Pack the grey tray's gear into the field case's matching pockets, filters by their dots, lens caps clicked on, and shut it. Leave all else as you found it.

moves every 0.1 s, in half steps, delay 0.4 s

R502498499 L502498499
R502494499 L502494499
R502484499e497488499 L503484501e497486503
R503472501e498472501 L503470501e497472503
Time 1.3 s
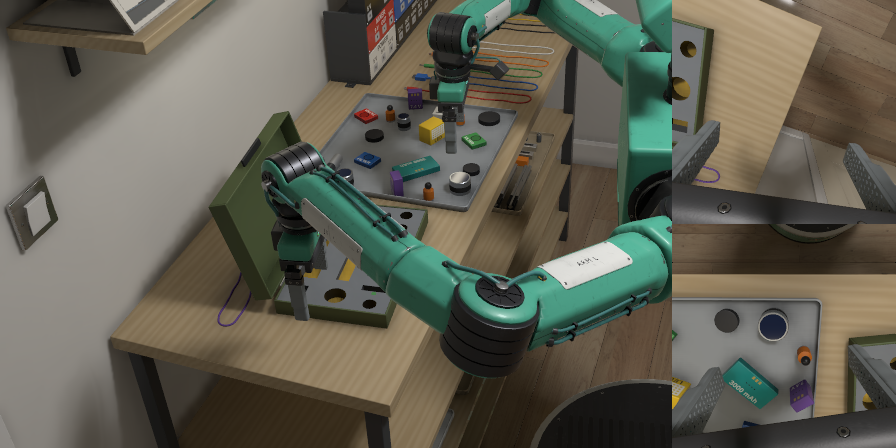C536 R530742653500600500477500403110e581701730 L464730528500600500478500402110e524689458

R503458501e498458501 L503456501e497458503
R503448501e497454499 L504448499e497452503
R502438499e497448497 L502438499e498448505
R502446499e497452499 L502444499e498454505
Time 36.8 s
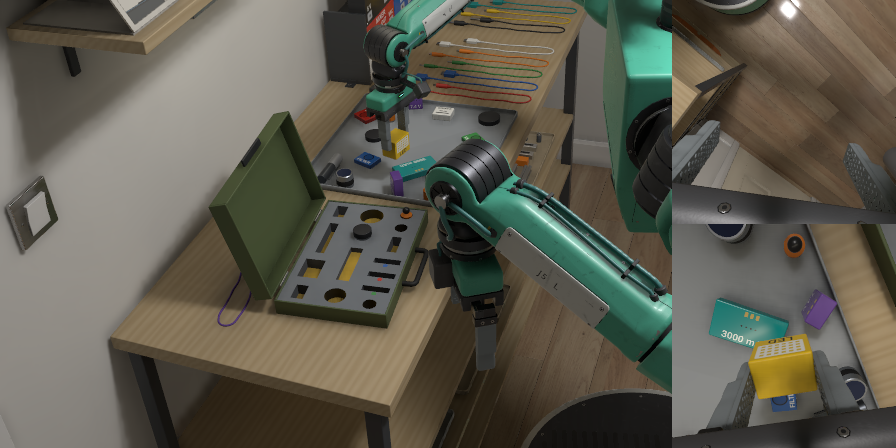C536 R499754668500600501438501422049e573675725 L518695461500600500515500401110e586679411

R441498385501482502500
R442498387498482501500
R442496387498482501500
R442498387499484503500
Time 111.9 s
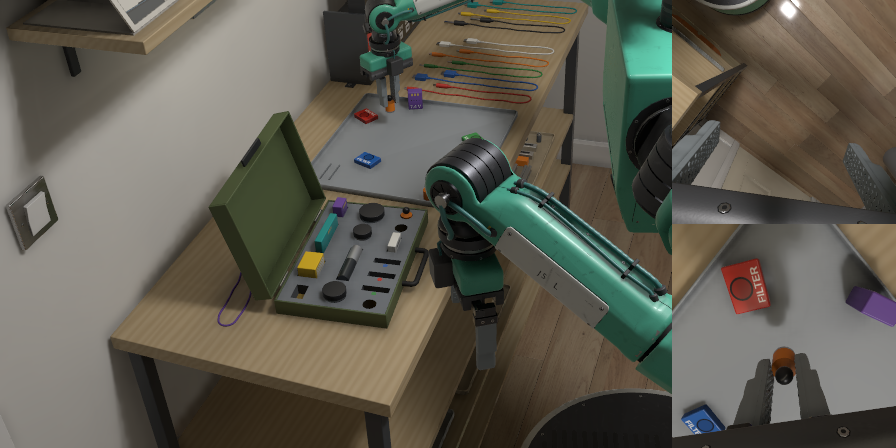C536 R500760726500600499586501551020e590683731 L519695461500600500515500401110e586680411

R506496360500520500500
R505498363498520501500
R505498363498520501500e430506469
R505500363499520498500e424502465
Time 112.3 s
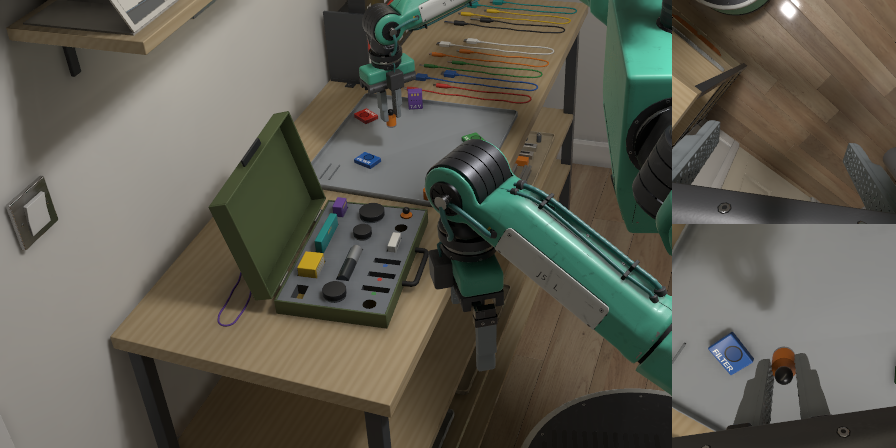C536 R500756698500600500591500542020e586681730 L518695461500600500515500401110e586680411

R505498363499518498500e417502457
R507500362500518500500
R506498365500518500500
R504498367498516501500
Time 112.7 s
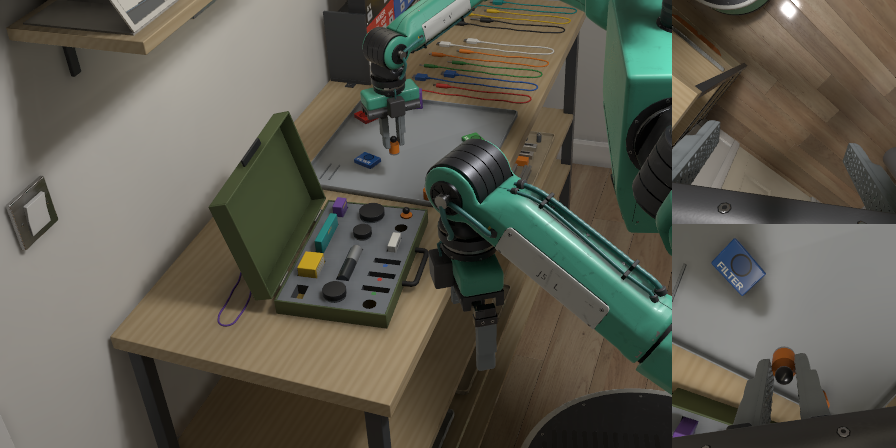C536 R500756669500600500596500528020e574682726 L518695461500600500515500401110e586680411

R505500382498512501500e421508432
R505504399498510501500
R504510427
R504516450500504500500
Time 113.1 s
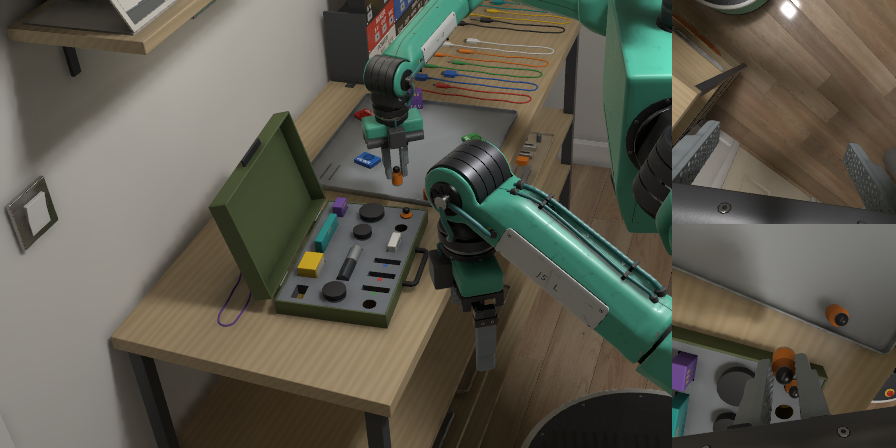C536 R500756640500600500599500515020e556684716 L518695461500600500515500401110e586680411

R504520475
R503520490
R502514499498500501500
R502508499
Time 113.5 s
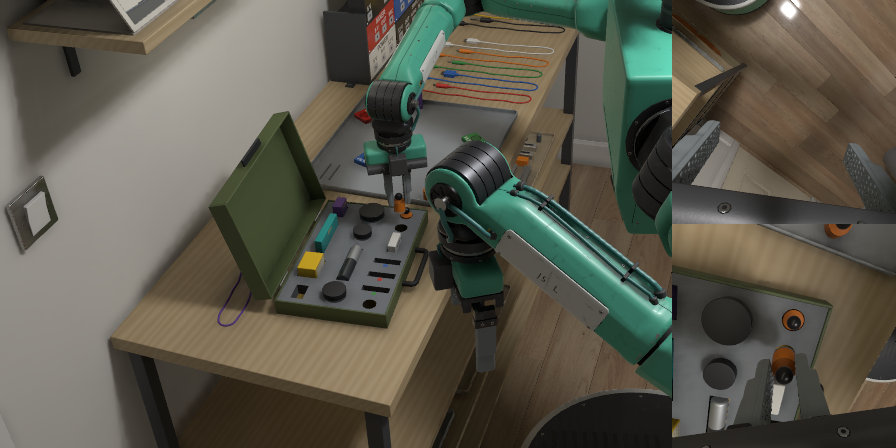C536 R500757620500600499600500510020e542686703 L518695461500600500515500401110e586680411

R503504501
hold
hold
hold
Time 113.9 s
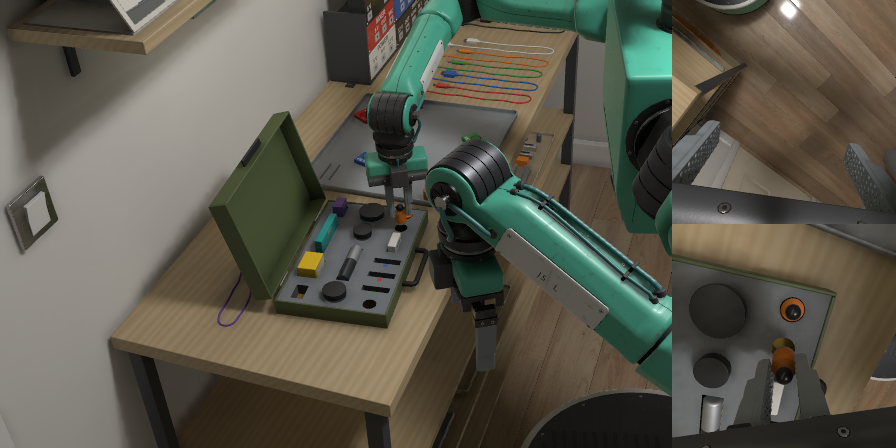C536 R500761618500600499600500509020e540688700 L518695461500600500515500401110e586680411

hold
hold
R501500504
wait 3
R503504503
R503512503
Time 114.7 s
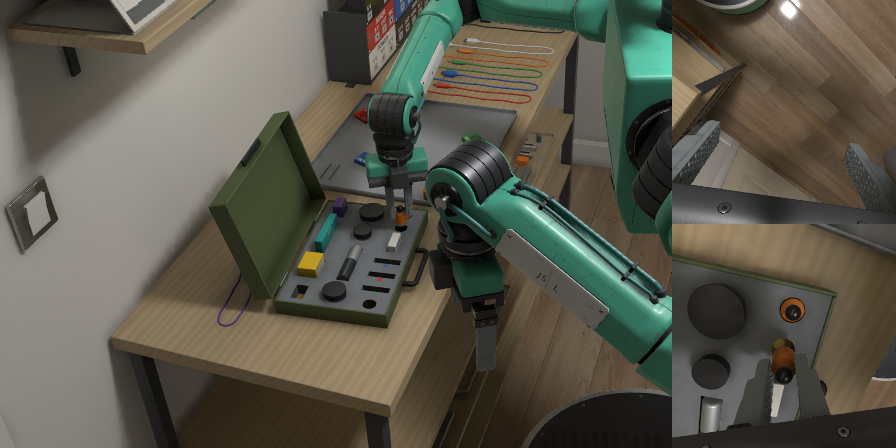C536 R500762618500600499600500509020e540689701 L518695461500600500515500401110e586680411

R501514504
R501512502498500501500
R503514501
R503520501
R503518501
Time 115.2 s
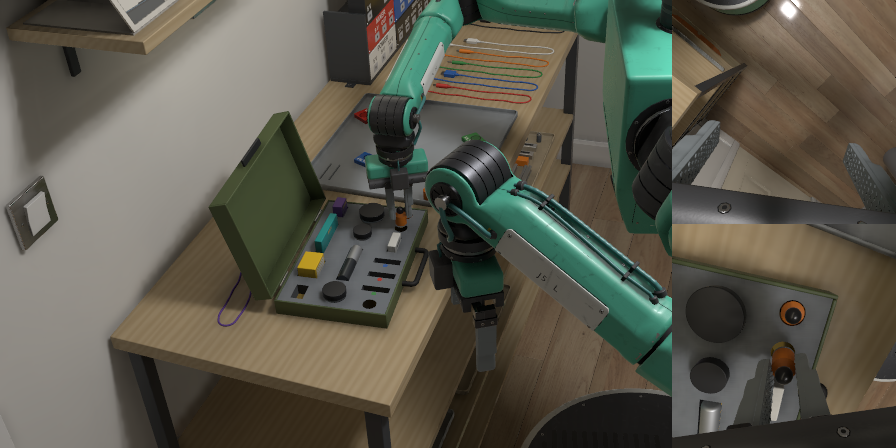C536 R500763618500600499600500509020e540690701 L518695461500600500515500401110e586680411

R503514501
hold
hold
hold
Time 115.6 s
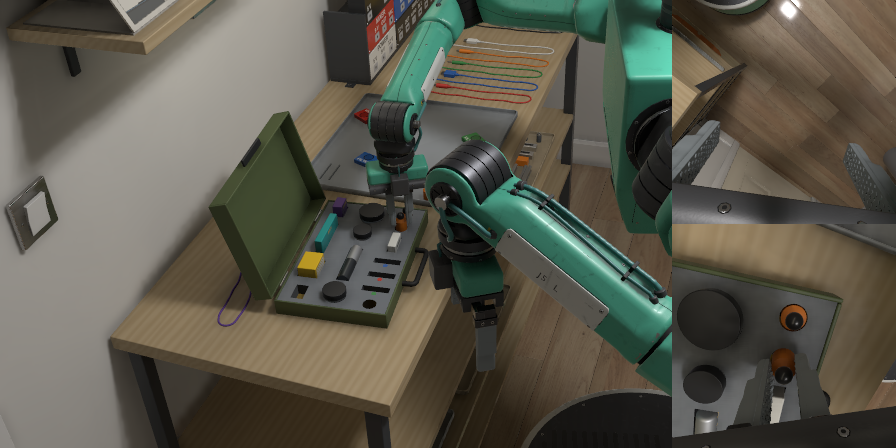C536 R500767618500600498600500509020e540692701 L518695461500600500515500401110e586680411

R503498501501500502510
hold
R503498501500500500500
hold
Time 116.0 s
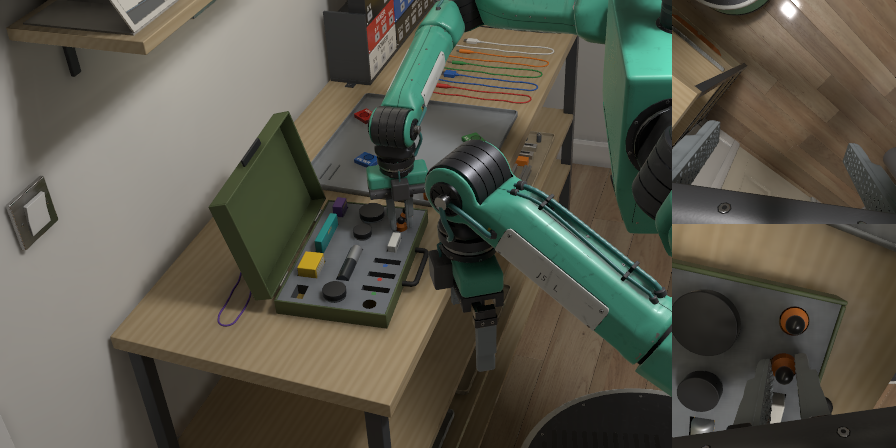C536 R500769618500600498600500509020e540693700 L518695461500600500515500401110e586680411

hold
hold
R501472502
R505450509500500500504
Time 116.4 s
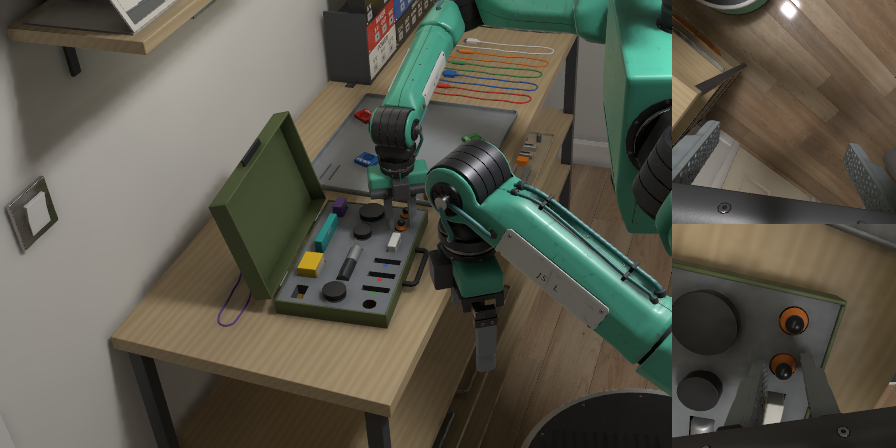C536 R500769618500600499600501509030e540693700 L518695461500600500515500401110e586680411

R519450542500498500500e527464535
R536470579500496500500
R546486602500492500500
R550496606502490499500
R542500589502492499500
